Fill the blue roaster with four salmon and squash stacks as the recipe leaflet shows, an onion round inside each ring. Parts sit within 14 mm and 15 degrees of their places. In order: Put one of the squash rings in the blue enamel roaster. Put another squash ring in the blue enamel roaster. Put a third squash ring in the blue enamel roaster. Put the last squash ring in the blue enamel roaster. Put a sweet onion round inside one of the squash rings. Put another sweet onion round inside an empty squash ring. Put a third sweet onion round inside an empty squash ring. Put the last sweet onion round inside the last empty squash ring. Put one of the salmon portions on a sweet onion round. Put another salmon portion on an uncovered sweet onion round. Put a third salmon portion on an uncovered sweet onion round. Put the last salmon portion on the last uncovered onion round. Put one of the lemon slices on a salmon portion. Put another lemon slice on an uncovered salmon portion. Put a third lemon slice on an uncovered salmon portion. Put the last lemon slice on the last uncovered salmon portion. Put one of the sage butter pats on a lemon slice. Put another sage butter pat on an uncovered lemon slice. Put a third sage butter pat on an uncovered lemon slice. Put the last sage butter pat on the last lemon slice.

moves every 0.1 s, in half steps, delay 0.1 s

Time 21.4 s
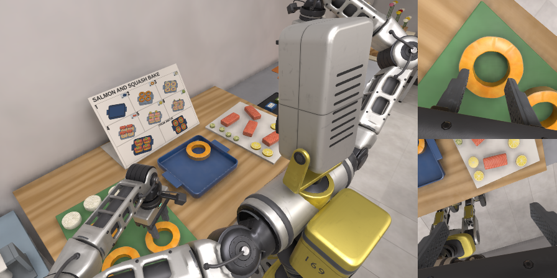C541 R578585447500600500577500564110e633564415 L471671345512599496465501406049e449613276

L490516461
L495512481
hold
L500500500498500500500
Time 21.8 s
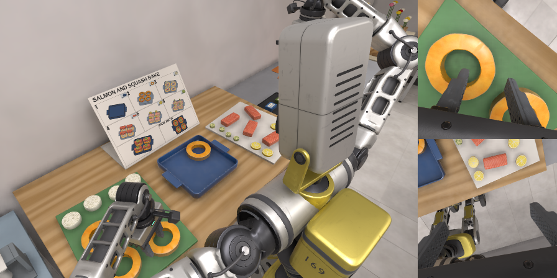C541 R578585447500600500577500564110e633564415 L469674335513599496465501406049e454619266

L500500500
L500504500
L500518500
L500532500
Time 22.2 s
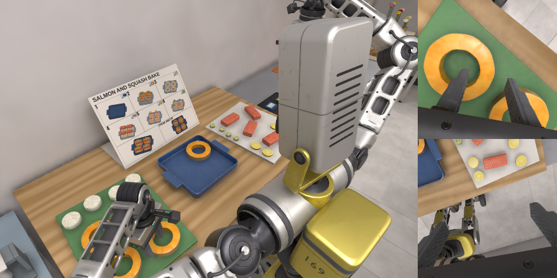C541 R578585447500600500577500564110e633564415 L469675335513599495465500406049e454619266

L498538500
L500534500
L500524500
L500512502
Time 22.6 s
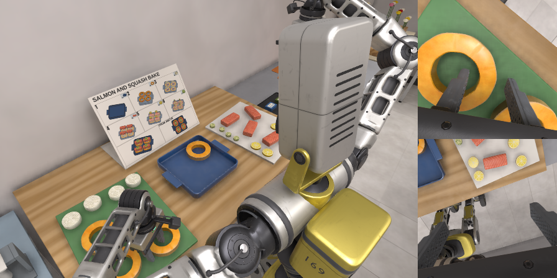C541 R578585447500600500577500564110e633564415 L469682335513599495465500406049e454620267

L500506502
L500502500
hold
L500500500500500500463
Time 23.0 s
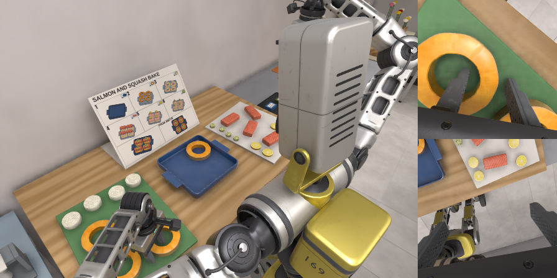C541 R578585447500600500577500564110e633564415 L469684336513599495465500406049e453620267

L500500500
hold
hold
hold
hold
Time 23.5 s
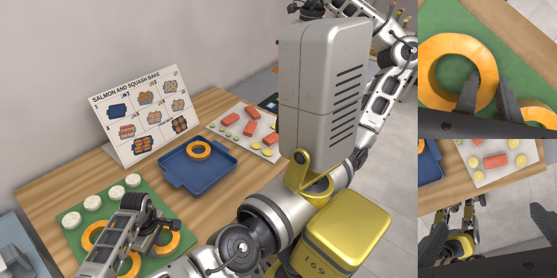C541 R578585447500600500577500564110e633564415 L469684336513599495465500406022e453620267

L500496500
L500480500
L501460506500498500500
L505450534500492500500
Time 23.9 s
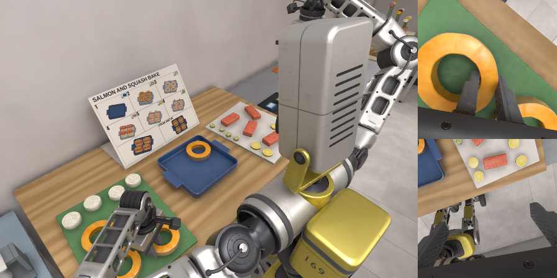C541 R578585447500600500577500564110e633564415 L469681336513599495465500406021e453620267

L508452566500484500500
L511468589500476500500
L515482603500474500500e465450608
L516492607502474500500e476454613
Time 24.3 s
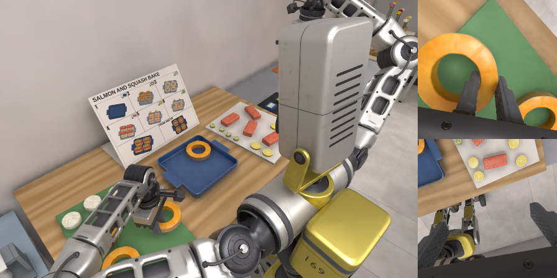C541 R578585447500600500577500564110e633564415 L471672351513599496478499402021e447612280

L516498609502472500500e486466609
L514502607502472500500e496474608
L514500609502472500500
L514500609502472500500
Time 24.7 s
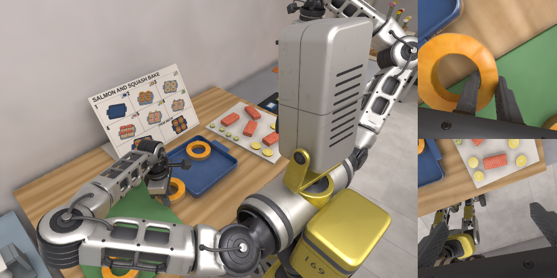C541 R578585447500600500577500564110e633564415 L474672374514599499499499400021e444604305

L514502609502472500500
L514504607502472500500
L514504605502474500500
L512510597502476502500e533502584
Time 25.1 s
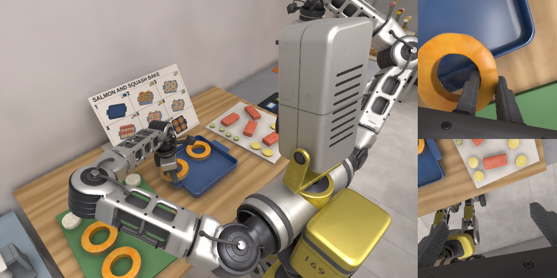C541 R578585447500600500577500564110e633564415 L478672398514599502520499402021e447602328

L508516584502478502500e531506570
L505520558502486502500e521514549
L501522532502492500500e512514529
L498514514
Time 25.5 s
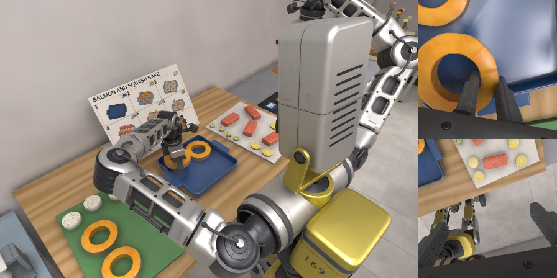C541 R578585447500600500577500564110e633564415 L480676414513599504532499405021e454604343

hold
hold
hold
L500516498
L500532498500500502500
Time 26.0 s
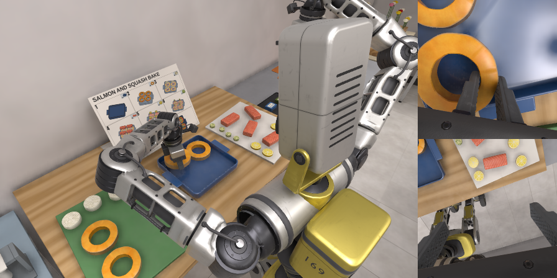C541 R578585447500600500577500564110e633564415 L480677415514599505533500406021e454605345

L500538500
L498532500
L498520500
L500510500500500500515
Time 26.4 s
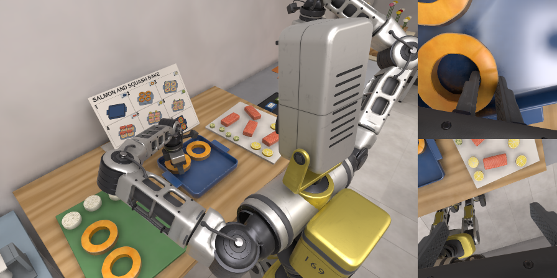C541 R578585447500600500577500564110e633564415 L480684415513599504533500406021e454609346

hold
hold
hold
L500496500
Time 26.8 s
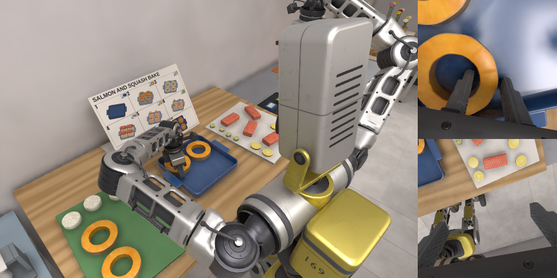C541 R578585447500600500577500564110e633564415 L480686415513599504533500406036e454609346

L500478500
L495458497
L478444477500502502500
L457442456498502502500
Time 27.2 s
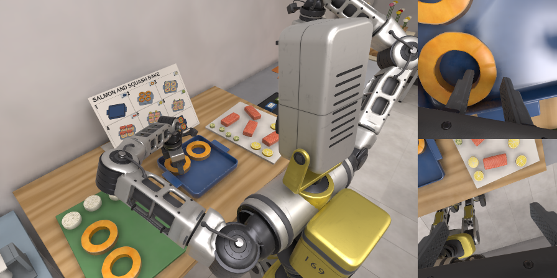C541 R578585447500600500577500564110e633564415 L479679414512599504533500406036e454607345

L438458436499502504500
L428478424499504504513e472482421
L424492420497504505500
L422496421497504505500
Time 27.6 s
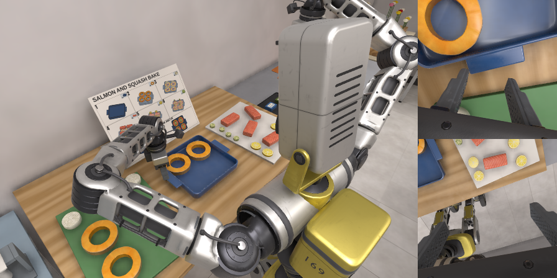C541 R578585447500600500577500564110e633564415 L467672402510599504531501405050e448602330

L421500419497504505500
L423500418497502507500
L423500418499502506500
L422500421499504504500e497510426
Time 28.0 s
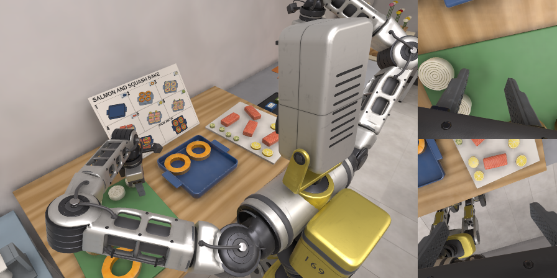C541 R578585447500600500577500564110e633564415 L448671382505600502529500404049e444603312

L422502421497504505500e502508431
L424502420497502507500e504512435
L428506426499502506500
L438508436499502504500
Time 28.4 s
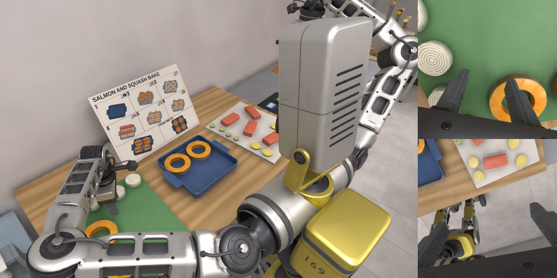C541 R578585447500600500577500564110e633564415 L433672366502600501527500404049e444606295

L457514454496502503500
L474518472498502502500
L488512488
hold
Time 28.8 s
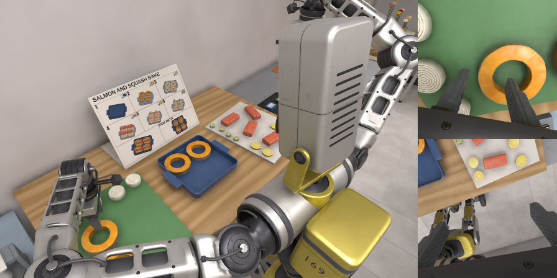C541 R578585447500600500577500564110e633564415 L422675355500600500525500403049e445610287

hold
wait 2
L500516502
L501534504
L501540504
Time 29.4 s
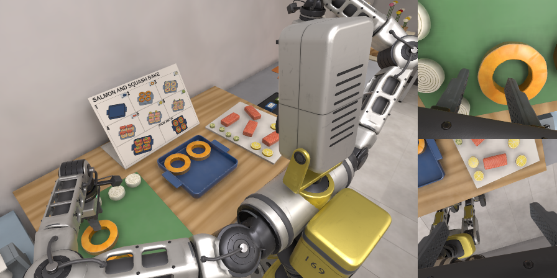C541 R578585447500600500577500564110e633564415 L422676355500600500525500403049e445610287

L500534502
L500524500
L498512500
L498506500
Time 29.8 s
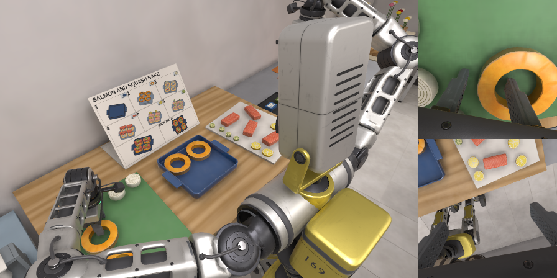C541 R578585447500600500577500564110e633564415 L422683356500600500525500403049e445612289

L500502500
hold
L500498500500500500462
hold
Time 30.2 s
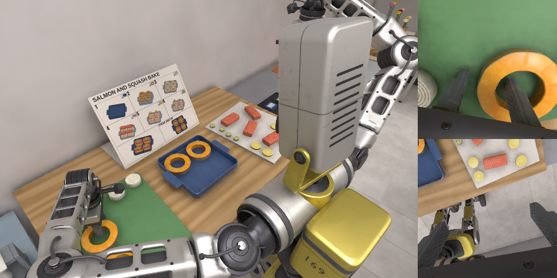C541 R578585447500600500577500564110e633564415 L422684356500600500525500403049e445612289

hold
hold
L500496500
L500480500
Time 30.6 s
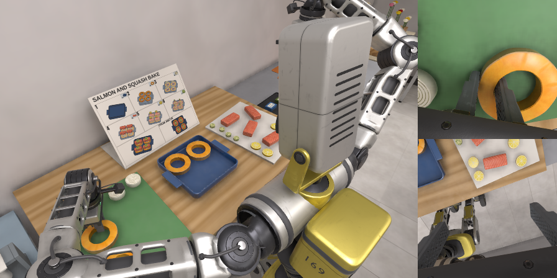C541 R578585447500600500577500564110e633564415 L422684356500600500525500403022e445612289

L505462503500498500500
L525452519500488500500e501478508
L546452538500478500500
L564466553498472500500
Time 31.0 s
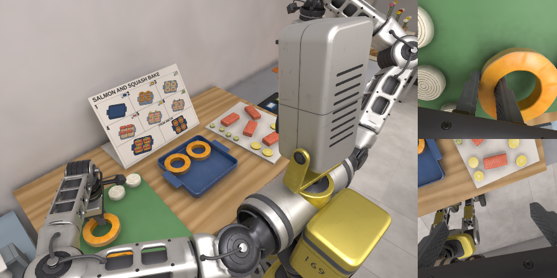C541 R578585447500600500577500564110e633564415 L424677357500600501529501404022e445610289

L574482562500466500500
L578492563500464500500
L578496563500466500500e499476565
L580500565500466498500e502476570
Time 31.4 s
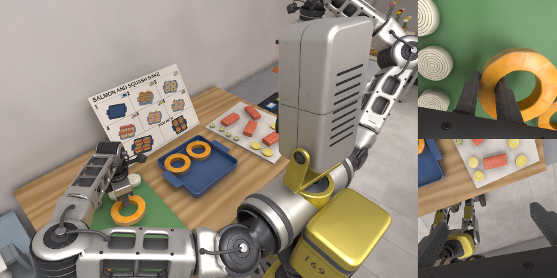C541 R578585447500600500577500564110e633564415 L442672372499600500554500416022e444605299

L580500565500464498500e507478574
L578500565502464500500e511480575
L576498564502464500500
L578498563500464500500
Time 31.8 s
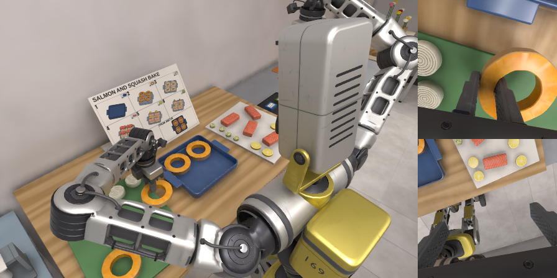C541 R578585447500600500577500564110e633564415 L459672386499600500574500433022e445600315

L578500563500464500500
L578500565500466500500
L578500565502466500500e538488581
L578500563502464500500e544488578
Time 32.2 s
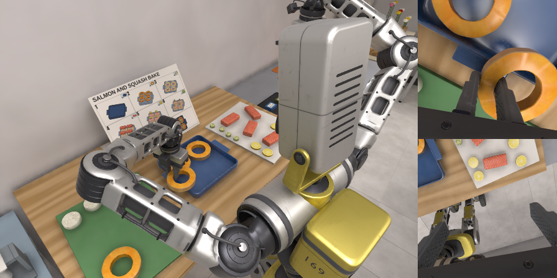C541 R578585447500600500577500564110e633564415 L477672400499600499589500455022e451598334

L578500563500464500500e548494576
L578500563500466498500e551500573
L578504563502466498500
L571508558502468500500
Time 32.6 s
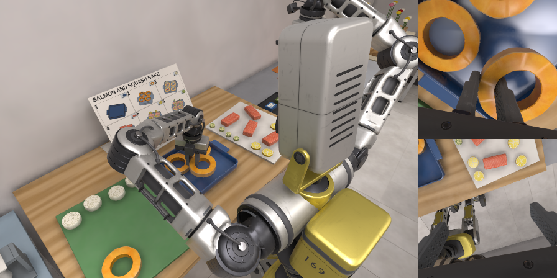C541 R578585447500600500577500564110e633564415 L492672413500600499597500477022e462596351

L560514550500472500500
L541520534500482500500
L523520519502492500500
L509512507502496500500
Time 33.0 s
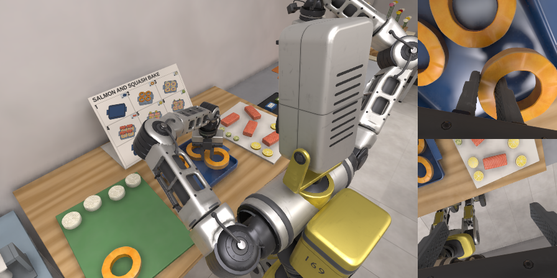C541 R578585447500600500577500564110e633564415 L505676424500600499600500498022e472599363

L502504502
hold
hold
L498514500
L498530500
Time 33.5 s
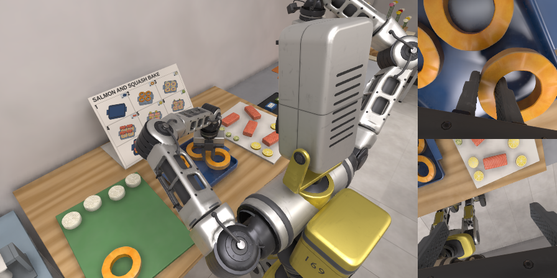C541 R578585447500600500577500564110e633564415 L506677425500600500600500500022e473600364

L498536500
L500532500
L500522500
L500510500500502500514
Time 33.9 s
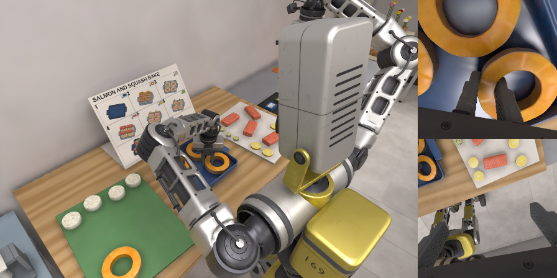C541 R578585447500600500577500564110e633564415 L506684425500600500600500500021e473604365

hold
L502500500
hold
L500498500
L500478500
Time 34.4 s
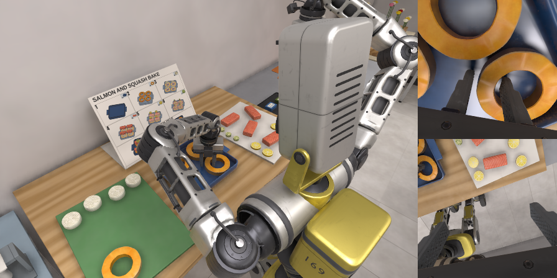C541 R578585447500600500577500564110e633564415 L506686425500600500600500499035e473605366

L497456496500498500500
L484444472500488500500
L468442446500478500500
L454456424500474500500e451450430
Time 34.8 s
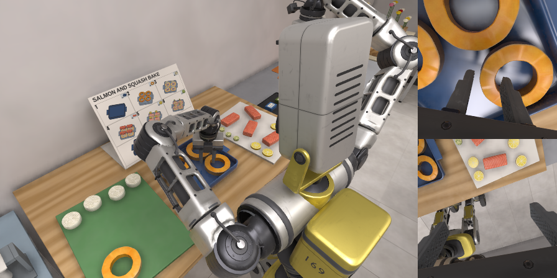C541 R578585447500600500577500564110e633564415 L505678422500600500600500502035e471600362

L446476411500472500513e448458419
L444492405498468498500e447470413
L443498403498468498500
L441500404498470500500
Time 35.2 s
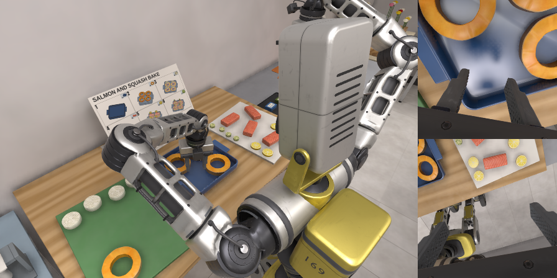C541 R578585447500600500577500564110e633564415 L495671406500600501598500521049e460591345

L441502402498468500500
L441502402498468500500
L443500403498470500500
L443500403498470500500e466546378
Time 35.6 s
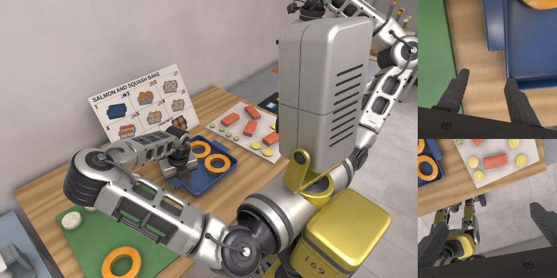C541 R578585447500600500577500564110e633564415 L483671385500600500590500544048e451589323

L441502404498468500500e471568371
L441502402498468500500e489568370
L441502402498468502500e505568370
L443502403498468502500e520572374
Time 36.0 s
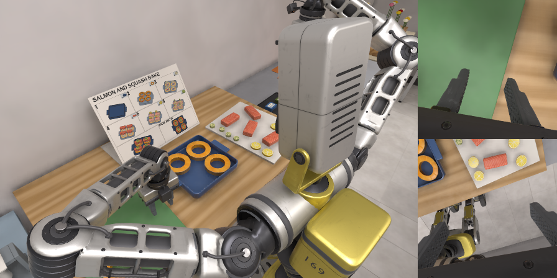C541 R578585447500600500577500564110e633564415 L469671361501600500575499566048e446601294

L443504403498470500500
L446506411498472500500
L452510420498476500500
L465516442498484500500
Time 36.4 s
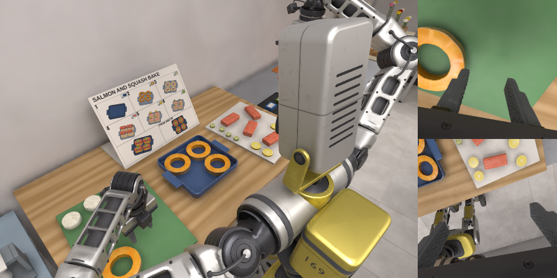C541 R578585447500600500577500564110e633564415 L457672341500600501558499581048e453617269

L476518463498490500500
L487512482
hold
hold
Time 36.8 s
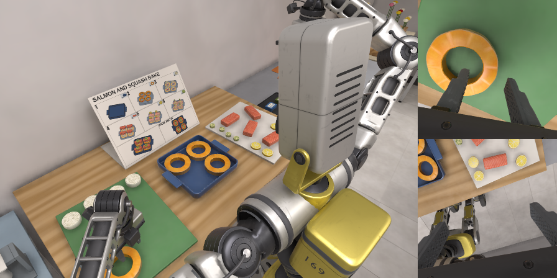C541 R578585447500600500577500564110e633564415 L451675332500600500551499586048e458624260

hold
L499516504
L497532508
L499538506
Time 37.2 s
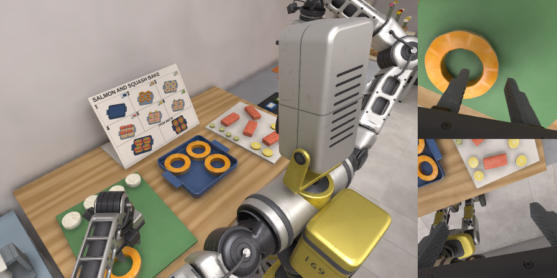C541 R578585447500600500577500564110e633564415 L451676332500600500551500586048e458624261

L500536502
L500524500
L500514500
hold
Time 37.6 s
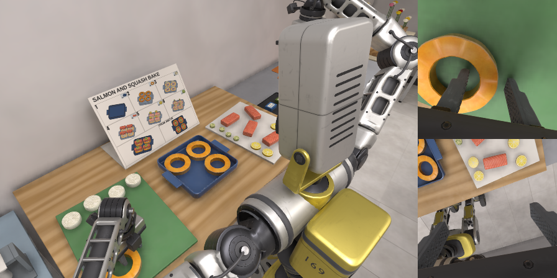C541 R578585447500600500577500564110e633564415 L451683333500600500551500586048e457623262

hold
L500500500500498502463
hold
L500500500500500500500
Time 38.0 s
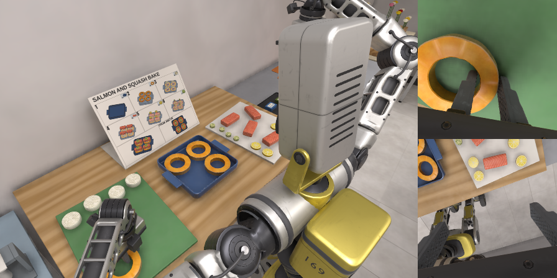C541 R578585447500600500577500564110e633564415 L451684333499600500550500586023e457623261

hold
L500496500
L500478502
L503460506
L517452530500494500500
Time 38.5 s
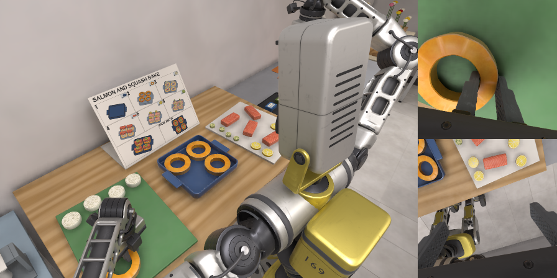C541 R578585447500600500577500564110e633564415 L451682333500600500551500586022e457623261

L533452560500488500500
L544466580498486500500
L550482590500484500500
L553494595500482500500
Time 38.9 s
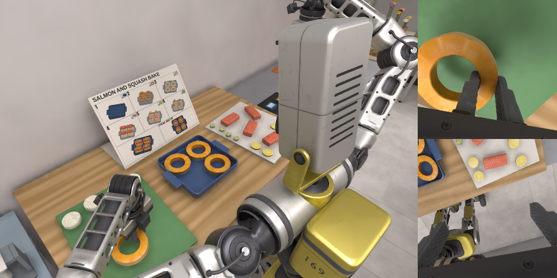C541 R578585447500600500577500564110e633564415 L457673345499600500544501590022e450615273

L553498595500482500500
L553500595502482500500
L555500595502482498500e498466622
L553500595502482498500
